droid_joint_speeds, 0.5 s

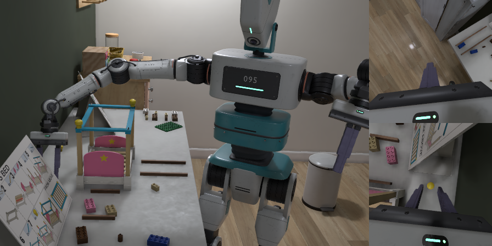R joints 81 71 -114 46 -47 56 -68, 470 -641 63, 30 16 -94, 46 -89 0, 48. L joints 131 71 -113 107 103 -81 -140, 477 336 344, 32 -14 -94, 6 -98 17, 0. Torso joints 386. Base. Camera 1508 330 772, -87 -36 -33, -40 91 6

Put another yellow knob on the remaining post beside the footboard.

[-0.07, -0.05, 0.02, -0.06, 0.05, -0.02, -0.04, 0.63, 0.00, 0.00, 0.00, 0.00, 0.00, 0.00, 0.00, 1.00, 0.000, 0.000, 0.000, 0.000]
